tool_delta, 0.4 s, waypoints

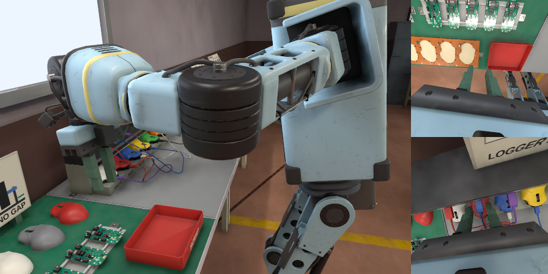R -325 374 1009, -40 91 11, 26 0 97, 30. L -203 279 515, 13 99 -6, 41 0 91, 28. Base. Camera 526, 0 35 94, 100 1 0

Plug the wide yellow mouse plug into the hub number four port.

R477534461506501487500 L500500500 B500500500
